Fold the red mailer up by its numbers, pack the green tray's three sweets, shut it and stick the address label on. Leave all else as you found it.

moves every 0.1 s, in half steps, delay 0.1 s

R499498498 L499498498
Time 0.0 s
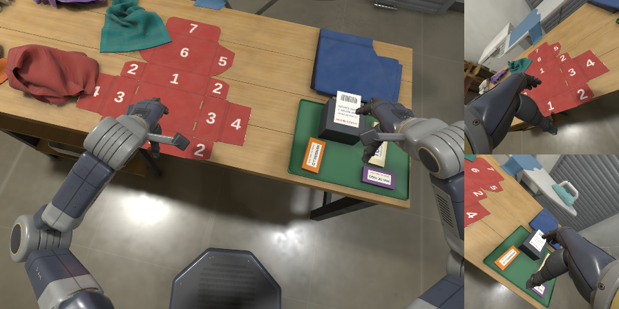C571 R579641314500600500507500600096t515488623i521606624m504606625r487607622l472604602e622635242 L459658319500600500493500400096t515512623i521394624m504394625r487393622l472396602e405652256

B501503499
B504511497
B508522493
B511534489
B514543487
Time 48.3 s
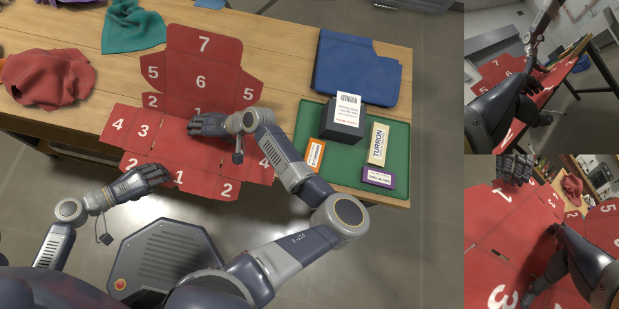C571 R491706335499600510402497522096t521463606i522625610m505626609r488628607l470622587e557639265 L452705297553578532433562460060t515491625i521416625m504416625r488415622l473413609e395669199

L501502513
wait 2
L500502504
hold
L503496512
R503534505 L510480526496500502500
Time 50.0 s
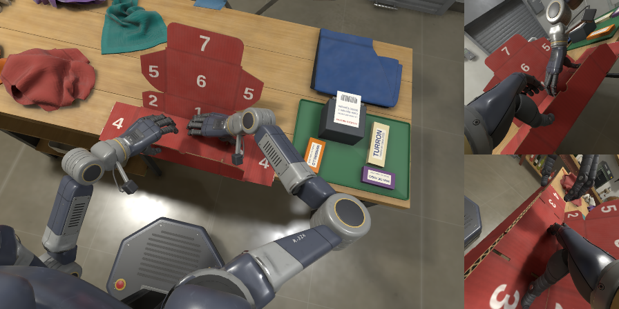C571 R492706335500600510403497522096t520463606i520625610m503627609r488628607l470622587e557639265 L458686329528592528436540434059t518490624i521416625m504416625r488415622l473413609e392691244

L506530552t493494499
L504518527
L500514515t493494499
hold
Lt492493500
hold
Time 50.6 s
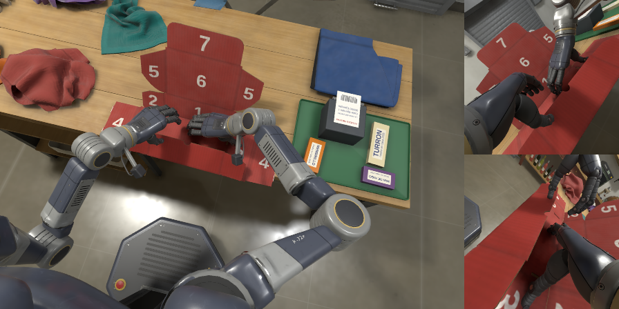C571 R492707335500599510403498522096t519463606i520625610m503627609r488628607l470622587e557639265 L458689334526593527436537432061t517491624i521416625m504416625r488415622l473413609e387692253

Lt491493500
hold
Lt491492499
Lt491492499
Lt490492499
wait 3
Lt490492499
hold
Lt489492499
hold
hold
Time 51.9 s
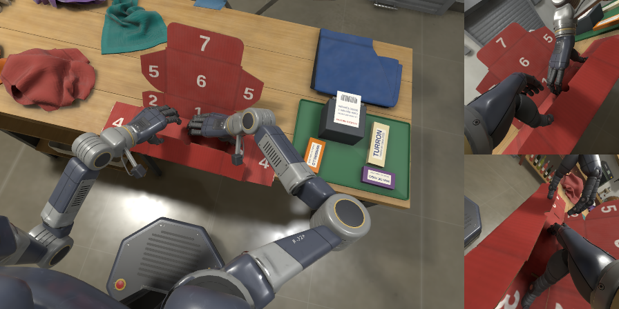C571 R492707335500599510403498523096t519464606i519625610m503627609r488628607l470622587e557639265 L459689334526593526436537432060t515490624i521416625m504416625r488415622l473413609e387692253

hold
Rt496515509i501495503m501497502
hold
Rt496515510
R503534503t497516511i501493504m502496503
Rt497517511
Lt490493498
L498512514501502502500
hold
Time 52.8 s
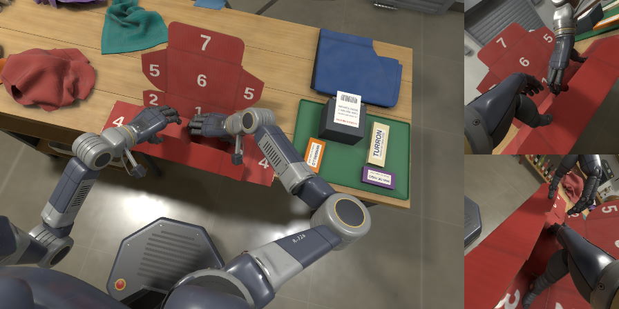C571 R492707335500600510403498523096t519465607i519626609m502628609r488628607l470622587e557638265 L458689334526593526436537432059t514490624i521416625m504416625r488415622l473413609e386692254

L496504502502502499500
L494488477505502496500t492495499
L491478451507504492500t495497500
L490482434509506491500t500499501
L489494433509510491500t503501501
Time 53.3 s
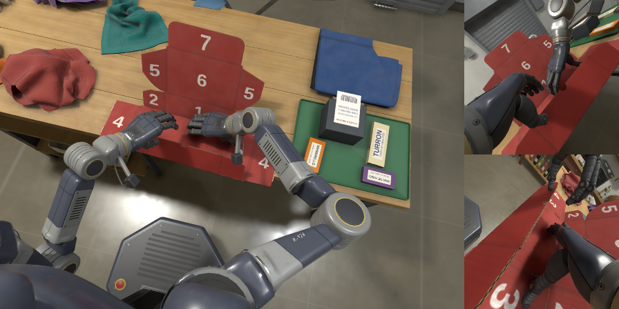C571 R492707335500600509403498523096t520465607i520626609m503627609r488628607l470622587e557638265 L457685324530590530437543436055t506485623i521416625m504416625r488415622l473413609e398689233

L491506438508514490500t505502501
L493512452507514492500t506504501
L495510474505510496500t506504500e484480457
L498506490t504503500e480494485
Lt502502500
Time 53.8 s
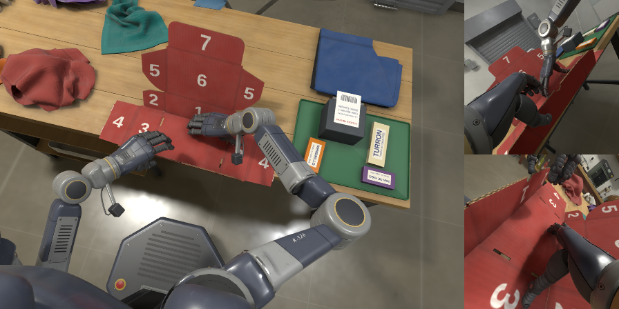C571 R492707335500600510403498523096t520465607i520626609m503627609r488628607l470622587e557638265 L455685313539586533434551445059t514490624i521416625m504416625r488415622l473413609e400681214

L502504504500500500500
hold
hold
L500502504e489506505
Le469512514
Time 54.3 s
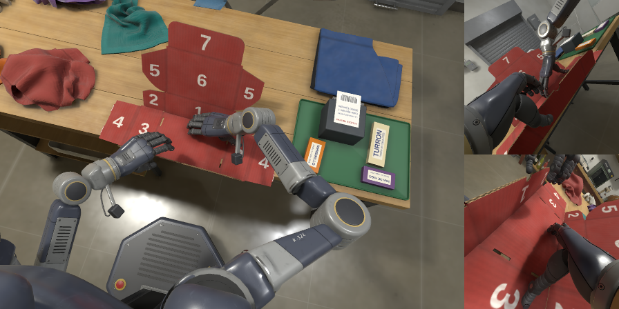C571 R492707335500600510403498523096t519465607i520626609m503627609r488628607l470622587e557638265 L455686313539586533434551445060t515491624i521416625m504416625r488415622l473413609e399681214

Le456514518
Le453512522
Le455510521
Le459508521
Le461506520
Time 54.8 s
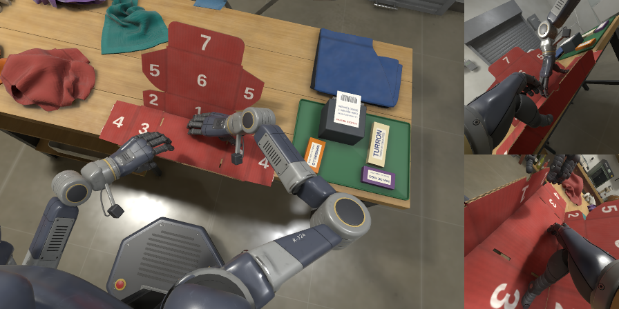C571 R492707335500600510403498523096t519465607i520626609m503627609r488628607l470622587e557638265 L455686313539586533434551445060t515491624i521416625m504416625r488415622l473413609e387684220

Le464504521
Le465504520
Le466504522
Le468502521
Le470500521
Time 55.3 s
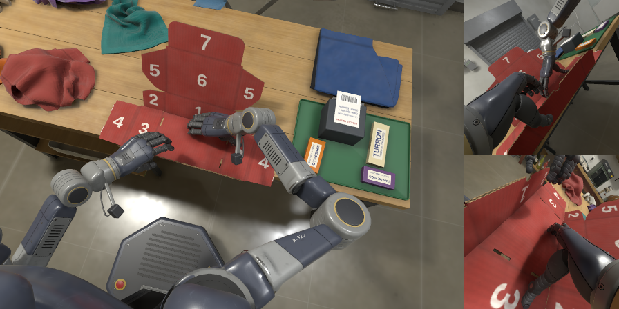C571 R492707335500600510403498523096t519465607i520626609m503627609r488628607l470622587e557638265 L455686313539586533434551445060t515491624i521416625m504416625r488415622l473413609e377685225

Le471500522
Le469500523
Le469500523
Le471498524
Le471498524
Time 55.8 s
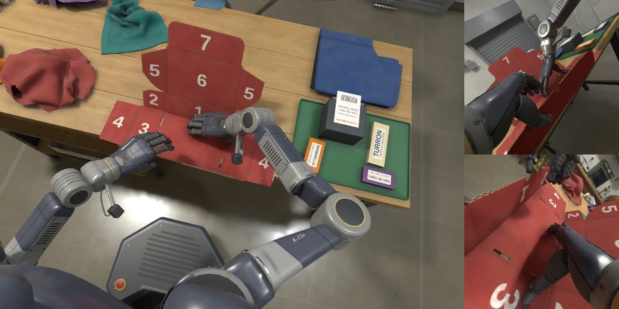C571 R492707335500600510403498523096t519465607i520626609m503627609r488628607l470622587e557638265 L455686313539586533434551445060t515491624i521416625m504416625r488415622l473413609e369685231

Le471496527
L500502504e471496527
Le471494529
Le470494529
Le470492531
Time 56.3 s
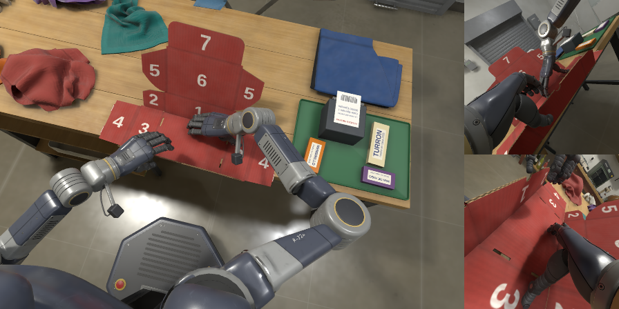C571 R492707335500600510403498523096t519465607i520626609m503627609r488628607l470622587e557638265 L455686313539586533434551445060t515491624i521416625m504416625r488415622l473413609e361684239

Le469490534
Le470490536
Le469488538
Le470486540
Le471484542
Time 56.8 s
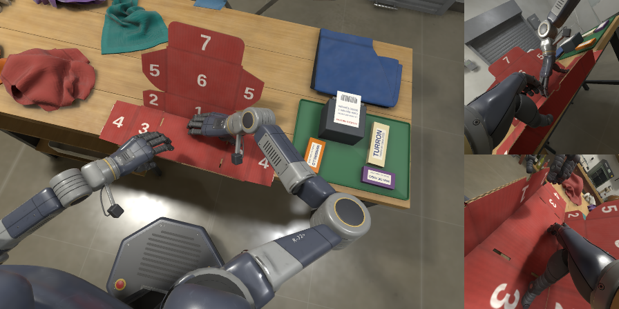C571 R492707335500600510403498523096t520465607i520626609m503627609r488628607l470622587e557638265 L455686313539586532434551444060t515491624i521416625m504416625r488415622l473413609e352681249

Le472482544
Le473478546
Le473476547
L490502498502498499500t500498500i500501500r500501500l500502500e467472524
L457502478505490496500t501493500i500503500m500502500e452460458
